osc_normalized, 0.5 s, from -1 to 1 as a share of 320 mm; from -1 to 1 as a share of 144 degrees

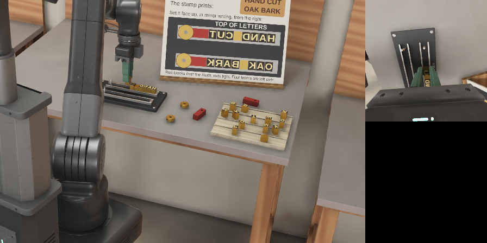R 552 178 909, 0 0 -100, 98 22 0, 17. Camera -920 -749 1800, 77 38 -52, 48 -88 7

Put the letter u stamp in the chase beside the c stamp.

[0.000, -0.003, -0.056, 0.000, 0.000, 0.000, 0.79]
